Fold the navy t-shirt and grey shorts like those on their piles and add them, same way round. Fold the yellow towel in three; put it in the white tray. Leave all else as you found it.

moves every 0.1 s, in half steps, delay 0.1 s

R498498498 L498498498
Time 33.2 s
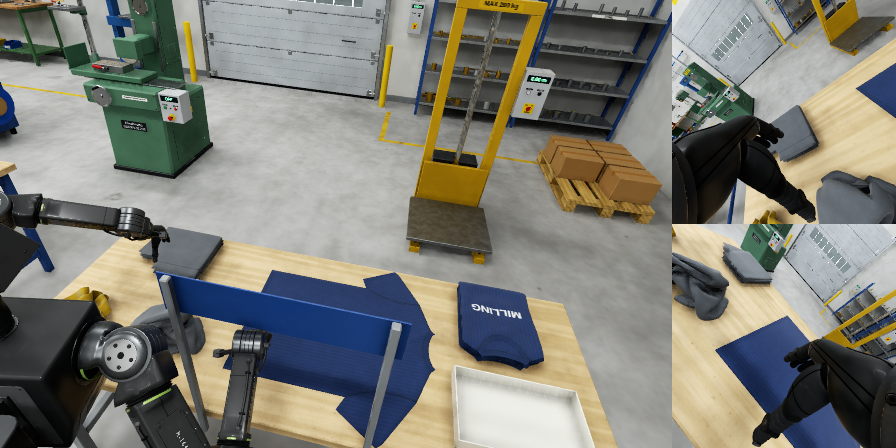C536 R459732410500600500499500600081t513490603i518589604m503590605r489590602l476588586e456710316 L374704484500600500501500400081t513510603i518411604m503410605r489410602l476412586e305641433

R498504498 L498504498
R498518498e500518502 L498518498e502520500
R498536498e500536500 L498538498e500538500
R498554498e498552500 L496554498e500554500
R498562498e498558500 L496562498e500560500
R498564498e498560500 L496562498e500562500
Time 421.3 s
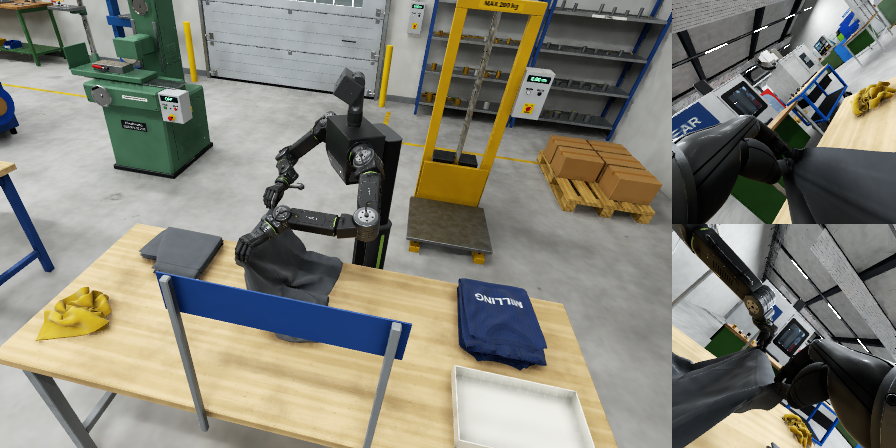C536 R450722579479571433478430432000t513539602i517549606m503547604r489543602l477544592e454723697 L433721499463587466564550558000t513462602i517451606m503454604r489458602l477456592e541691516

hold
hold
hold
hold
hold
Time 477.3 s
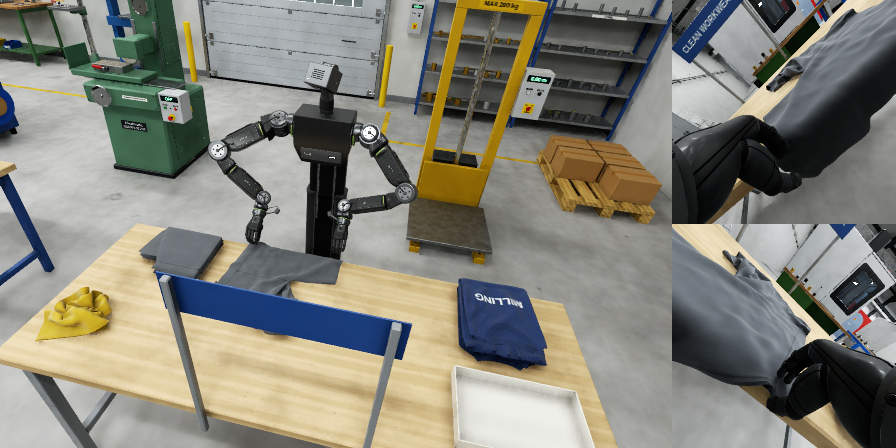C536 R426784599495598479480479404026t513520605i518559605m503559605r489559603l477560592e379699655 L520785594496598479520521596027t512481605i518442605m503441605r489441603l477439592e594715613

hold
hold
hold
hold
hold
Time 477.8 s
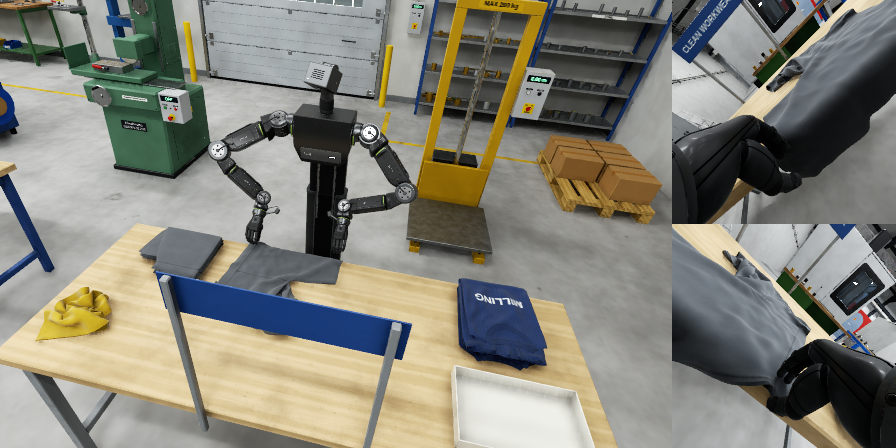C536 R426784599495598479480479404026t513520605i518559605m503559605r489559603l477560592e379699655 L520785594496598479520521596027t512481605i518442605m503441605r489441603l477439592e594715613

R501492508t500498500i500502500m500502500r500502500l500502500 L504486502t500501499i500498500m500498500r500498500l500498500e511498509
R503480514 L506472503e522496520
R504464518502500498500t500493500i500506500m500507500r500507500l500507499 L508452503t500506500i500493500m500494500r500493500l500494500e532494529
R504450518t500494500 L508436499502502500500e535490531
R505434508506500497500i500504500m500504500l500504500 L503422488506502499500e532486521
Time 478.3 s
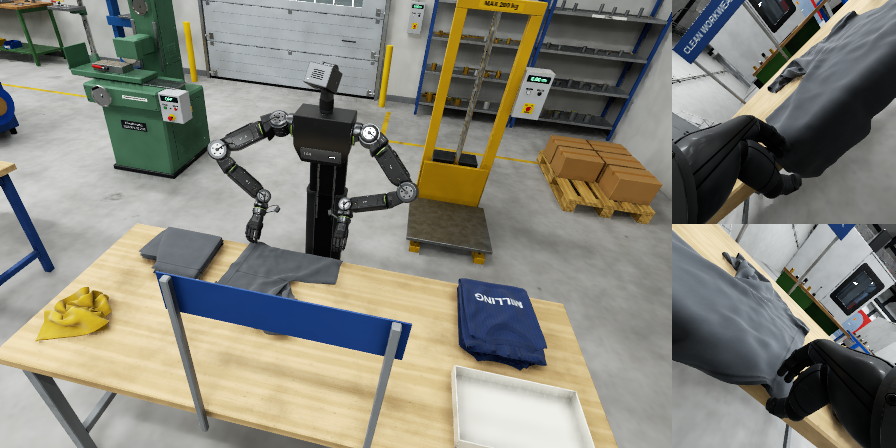C536 R427781601496598480480479404035t513516605i518563605m503564606r489564603l477565592e377696657 L520781594496598480520521596035t512484604i518437605m503437605r489436603l477435592e597714617

R505422494510500497500 L498416474510502497500e522476500
R504412480514500497500 L490414455514500497500e508468477
R503408470516500497500t500498500i500502500m500502500r500502500l500502500 L485414440516500497500t500502500i500499500m500498500r500498500l500498500e498460460
R503408464518500498500t500496500i500504500m500504500r500504500l500504500 L482414434516500497500t500505500i500496500m500496500r500496500l500496500e490458451
R503408460518498496500 L480414432516500497500m500496500e485450442
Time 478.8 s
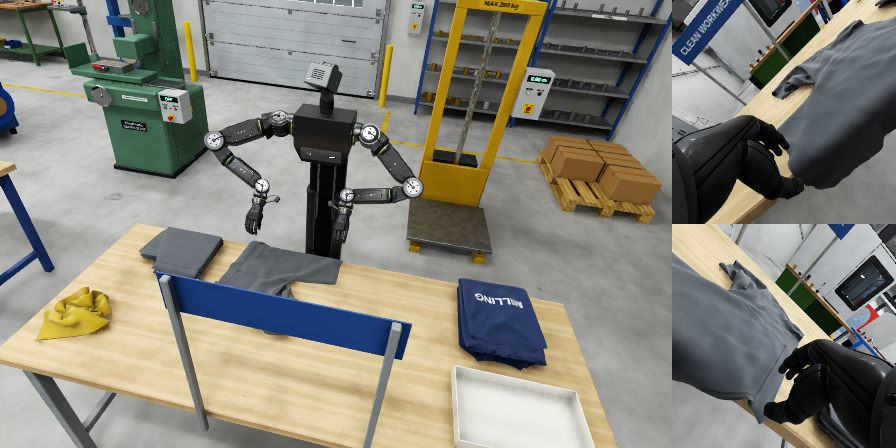C536 R427765599498599488480487403042t512512605i518567605m503567606r489567603l477569592e374687658 L519765587497599488520512597041t512487605i518434605m503434605r489433603l477431592e600708613

R503408460516498495500 L480414434516500497500e482436434
R502410458516498495500 L482414436516500497500e478426434
R502412456516500497500 L481414438516500495500e477426438
R502414450516500497500 L481414438516500495500e475426444
R503414446516500497500 L481416438516502495500e472424447
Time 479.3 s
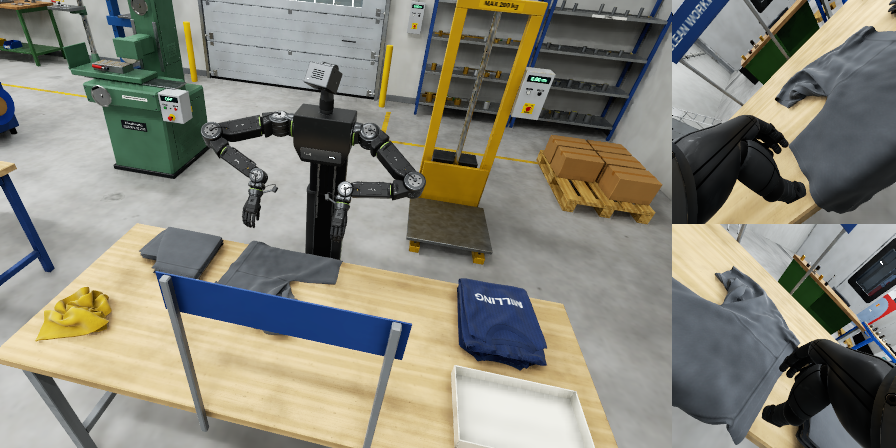C536 R427748591500600499480499402048t512509605i518569605m503570606r489570603l477572592e373678655 L515749575500600499520501598048t512491605i518430605m503430605r489430603l477429592e595695601

R503416444516500497500 L479416438516502497500e472412449
R501416440516500495500 L479416438516500497500e468404451
R501418438516500497500 L479416438516500497500e468402457
R501424438514500497500 L481422440514500497500e463402463
R503430442514500497500 L483428444512500497500e467406469
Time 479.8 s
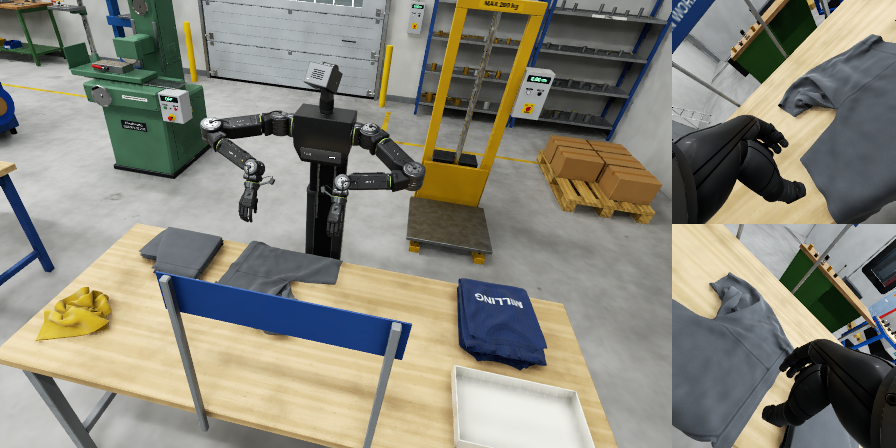C536 R427733580502599511480511403048t512509605i518569605m503570606r489570603l477572592e376670647 L511733562502599510521489597048t512491605i518430605m503430605r489430603l477429592e590678592

R502444452510500497500e515478469 L486440453510500499500e468420477
R501454462508500497500e517476469 L489452465508500499500e475432486
R502472476e512484479 L494470479
Re507490487
L500492498
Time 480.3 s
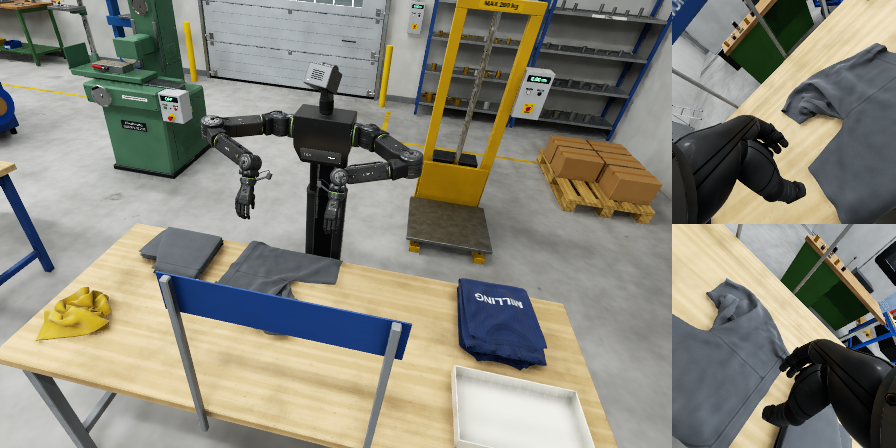C536 R428723571504598517481518404048t512509605i518569605m503570606r489570603l477572592e379665642 L508723555503599517521483596048t512491605i518430605m503430605r489430603l477429592e585665590

hold
hold
R500498502
hold
B506498500
B517493499
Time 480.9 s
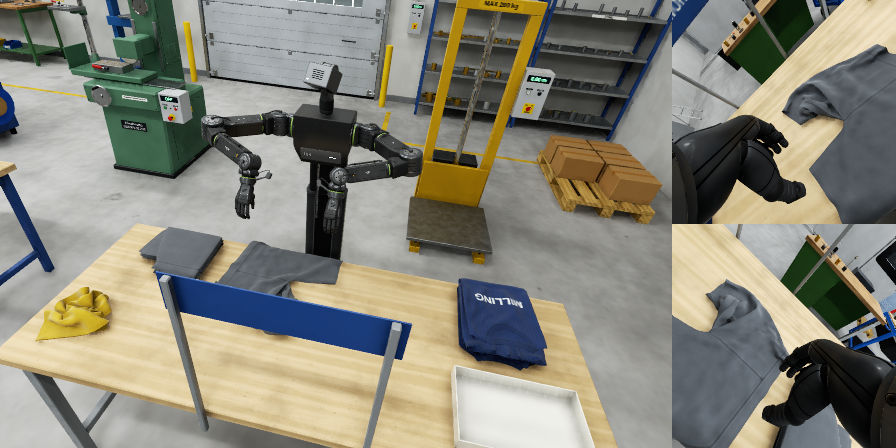C536 R427723571504598517480518404048t512509605i518569605m503570606r489570603l477572592e378665641 L508722554503599517521483596048t512491605i518430605m503430605r489430603l477429592e585665589

B529488498
B539485498
B546483497
B549481497
B547481497
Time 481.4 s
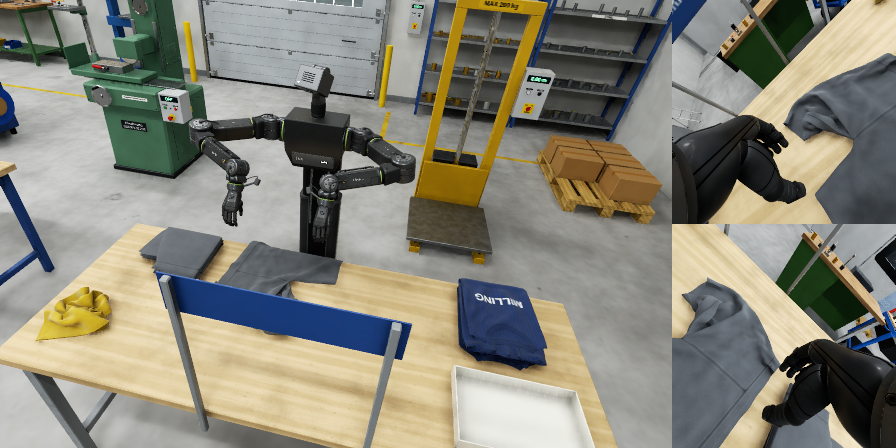C536 R415723552504598517480518404048t512509605i518569605m503570606r489570603l477572592e367666624 L495723535504598517522483596048t512491605i518430605m503430605r489430603l477429592e572665570

L503496508 B542483498
B535486498
B524491498
B512495499
hold
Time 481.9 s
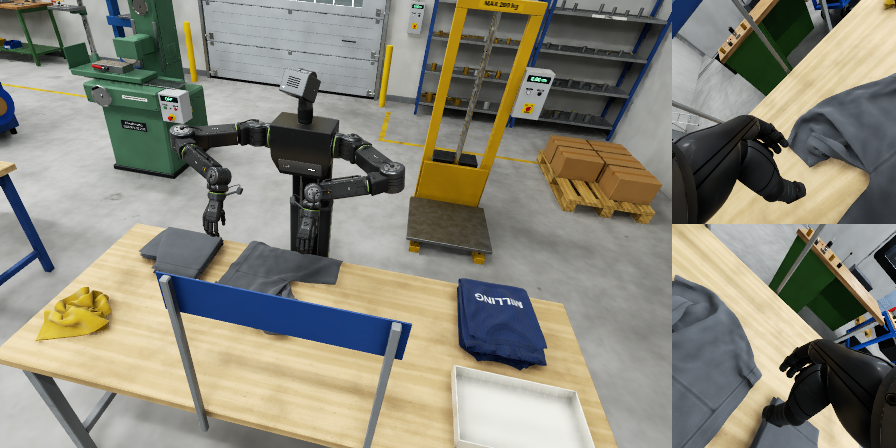C536 R404723539505598517479518404048t512509605i518569605m503570606r489570603l477572592e357665612 L485723521504598517522483596048t512491605i518430605m503430605r489430603l477429592e563665556

hold
hold
hold
hold
hold
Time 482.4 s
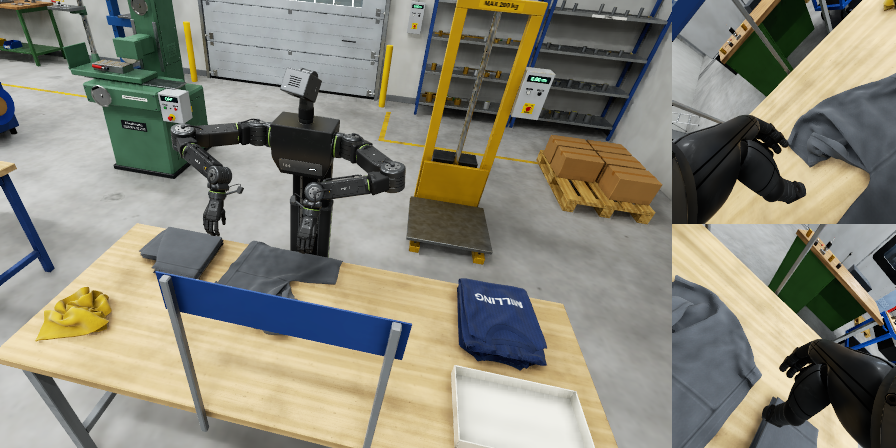C536 R405723539504598517479518404048t512509605i518569605m503570606r489570603l477572592e357665611 L486723522504599517522483596048t512491605i518430605m503430605r489430603l477429592e563665556

hold
hold
hold
hold
hold
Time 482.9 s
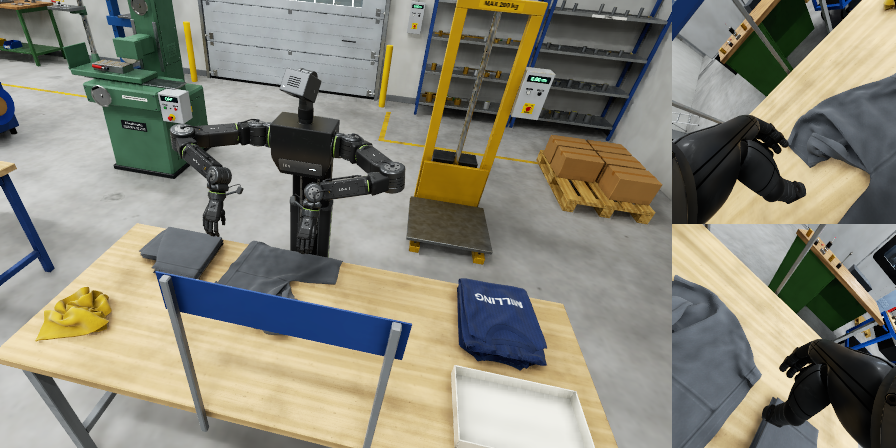C536 R405723540504598517479518404048t512509605i518569605m503570606r489570603l477572592e357665611 L486723522504599517522483596048t512491605i518430605m503430605r489430603l477429592e563665556

hold
B506500500
B517500500
B527500500
B530500500
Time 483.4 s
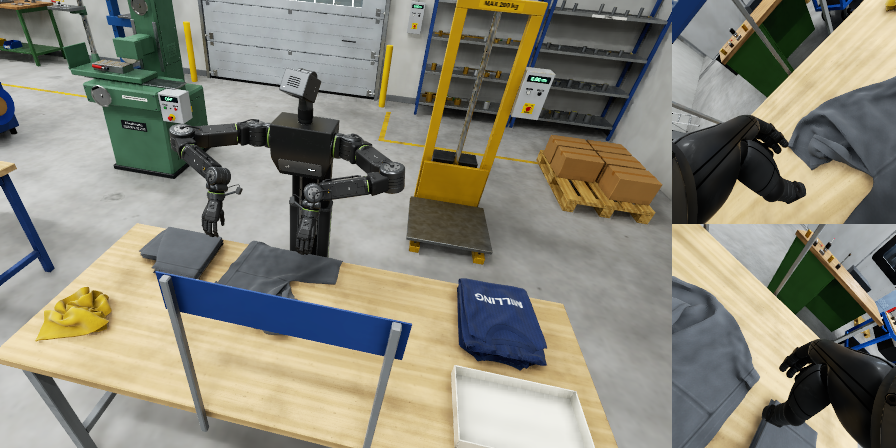C536 R404722535504599517479517404048t512509605i518569605m503570606r489570603l477572592e356666605 L485722517504599516522483596048t512491605i518430605m503430605r489430603l477429592e561665550

B525500501
B513500501
hold
hold
hold
